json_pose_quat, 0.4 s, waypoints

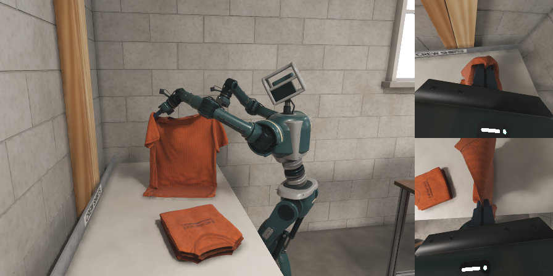R 424 117 1253, 29 39 -88, 79 -61 -1, 3. L 673 360 1256, 72 33 -61, 42 -91 1, 3. Base. Camera -571 1516 1527, 58 -78 -23, -80 -60 0
{"right": {"position": [0.424, 0.117, 1.253], "rotation": [0.116, -0.869, -0.427, -0.221], "gripper": 0.003}, "left": {"position": [0.673, 0.360, 1.256], "rotation": [0.092, -0.876, -0.192, -0.433], "gripper": 0.003}, "base": [0.000, 0.000, 0.000]}

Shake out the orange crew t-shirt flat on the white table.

{"right": {"position": [0.424, 0.117, 1.212], "gripper": 0.000}, "left": {"position": [0.673, 0.360, 1.215], "rotation": [0.092, -0.875, -0.194, -0.433], "gripper": 0.000}}
